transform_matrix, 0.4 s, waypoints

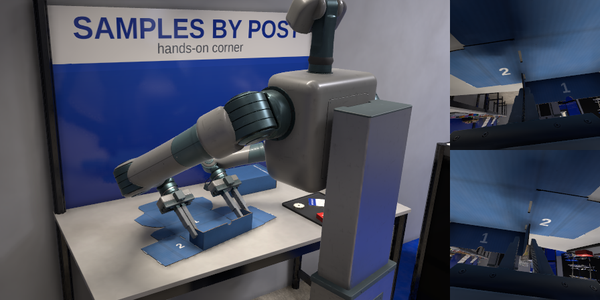R 430 -120 852, -80 0 -60, 0 -100 0, 30. L 429 119 854, -80 -1 -60, 1 -100 0, 2. Base. Camera -625 965 1589, 70 -65 -30, -67 -74 3
right matrix: 0.599 -0.001 -0.801 0.430 0.002 -1.000 0.003 -0.120 -0.801 -0.003 -0.599 0.852; gripper: 0.030
left matrix: 0.598 0.015 -0.801 0.429 0.013 -1.000 -0.009 0.119 -0.801 -0.005 -0.598 0.854; gripper: 0.002
base: 0.000 0.000 0.000

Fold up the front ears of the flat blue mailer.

right matrix: 0.598 -0.001 -0.801 0.430 -0.001 -1.000 0.001 -0.121 -0.801 0.000 -0.598 0.852
left matrix: 0.597 0.013 -0.802 0.429 0.012 -1.000 -0.008 0.120 -0.802 -0.005 -0.597 0.853; gripper: 0.036
